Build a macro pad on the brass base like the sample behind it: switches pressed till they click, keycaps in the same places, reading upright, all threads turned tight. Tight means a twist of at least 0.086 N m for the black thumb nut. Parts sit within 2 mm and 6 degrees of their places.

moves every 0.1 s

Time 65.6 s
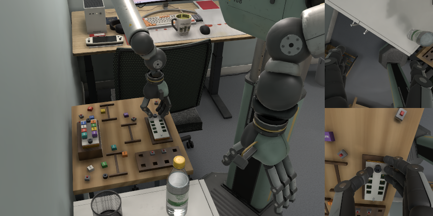C537 R496696497500600500586500551021t500480645i523518647m500518647r477518647e458591552 L551637364500600501434500575126t500576645i523426647m500426647r477426647e616528366

R500499501500443500500e497494495
R500499501500443500500
R500500501500443500500
R500500501500443500500e497494495
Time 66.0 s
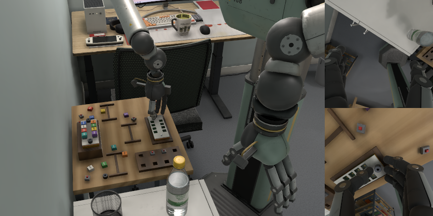C537 R495696498500600500518500598021t500480645i523518647m500518647r477518647e457589551 L551637364500600501434500575126t500576645i523426647m500426647r477426647e616528366

R501499501500443500500
R500499500500443500500
R500500500500443500500
R500500500500443500500e497493493
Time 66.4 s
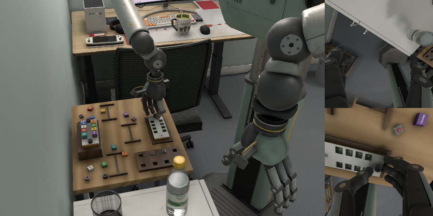C537 R495696498500600500438500578021t500480645i523518647m500518647r477518647e456586549 L551637364500600501434500575126t500576645i523426647m500426647r477426647e616528366

R500499500500444500500
R500500500500450500500
R501501500500459499500
R501501501500477500500
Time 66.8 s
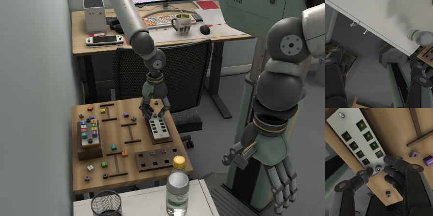C537 R495696497500600500401500516021t500480645i523518647m500518647r477518647e455584547 L551637364500600501434500575126t500576645i523426647m500426647r477426647e616528366

R501500501500492500500
hold
hold
R500500501500502500500t500502500i500498500m500498500r500498500
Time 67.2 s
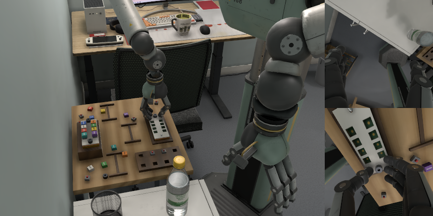C537 R495696497500600500400500509021t500480645i523518647m500518647r477518647e455584547 L551637364500600501434500575126t500576645i523426647m500426647r477426647e616528366

R500500501500504500500t500505500i500495500m500495500r500495500
R501499501500510500500i500495500m500495500
R501499501500519500500t500505500i500495500m500495500r500495500
R501499501500535501500t500503499i500498499m500498499r500498499
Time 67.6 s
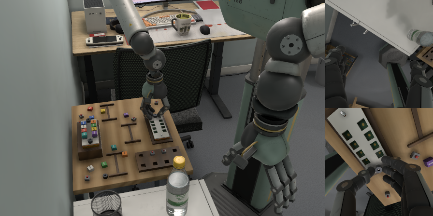C537 R495696497500600500403501525014t500483645i523514647m500515647r477514647e455585548 L551637364500600501434500575126t500576645i523426647m500426647r477426647e616528366

R501500501500549501500t500510496i500495498m500494497r500495498e501504501
R501500501500556500500t500517492i500492497m500490496r500493497
R500499500500558500500i500493497
R500499501500557500500i500494498m500489496r500495498
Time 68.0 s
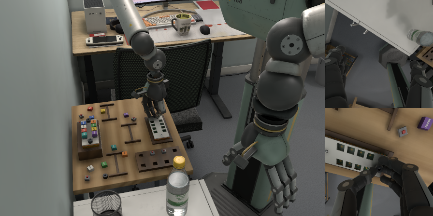C537 R496696497500600500449500586009t500488643i523507644m500514647r477508644e456587549 L551637364500600501434500575126t500576645i523426647m500426647r477426647e616528366

R500500502500557501500t500512495i500497499m500488496e501504504
R501501503500557501500t500509497i500499500m500487495r500499500
R502502503500557500500t500505499i500501501m500490497
R502502503500556499500m500491497r500501501
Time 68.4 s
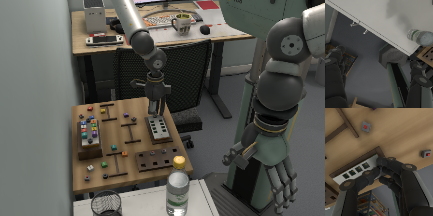C537 R495696497499600499531501595003t500493641i523505643m500514647r477506644e457589551 L551637364500600501434500575126t500576645i523426647m500426647r477426647e616528366

R502502502500557500500t500503500i500502501m500492498e502506501
R502503502501557500500t500501500i500502501m500493498r500502501
R502503502501557499500t500500501i500502501m500494498r500502501
R503503502500557499500t500499501i500503501m500495498r500503501
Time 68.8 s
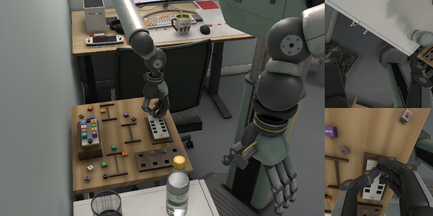C537 R495696497500600500592500539003t500492642i523506645m500513647r477507644e458591553 L551637364500600501434500575126t500576645i523426647m500426647r477426647e616528366

R503503502500557500500t500498502i500503501m500496499r500503501e502505501
R502503502500556500500t500497502m500497499
R502503502500557499500i500502501m500498500r500502501
R502503502500557499500
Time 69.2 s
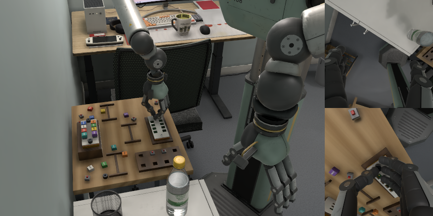C537 R495695497499600500590500457004t500491642i523509646m500512647r477510645e459593554 L551637364500600501434500575126t500576645i523426647m500426647r477426647e616528366

R502503502500557499500t500497502m500498499e502505500
R502504502500556499500
R502503502500557499500t500496502
R502503502500558500500i500501500
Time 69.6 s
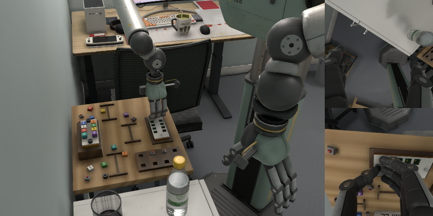C537 R495695497500600500527500404003t500491642i523510646m500512647r477510646e460595556 L551637364500600501434500575126t500576645i523426647m500426647r477426647e616528366

R502504502500557500500m500499500
R502503502500557500500e502504501
R502503502500556499500
R503503502500550499500t500497502
